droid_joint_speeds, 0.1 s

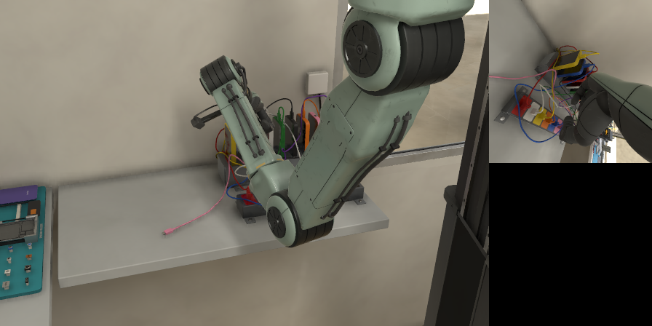R joints 62 23 103 -38 -103 -4, 210 -533 1002, -53 9 -84, 5 -99 -14, 17, tips 22 31 129, 23 82 131, 8 52 90, -14 49 80. Torso joints 701. Camera 285 672 1612, -2 -88 -47, -100 2 -1

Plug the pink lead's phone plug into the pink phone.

[0.14, -0.18, 0.47, 1.20, 0.08, 0.20, 0.85, 0.000, 0.000, 0.000, 0.000, 0.000, 0.000, 0.000, 0.000, 0.000, 0.000, 0.000, 0.000, 0.000]
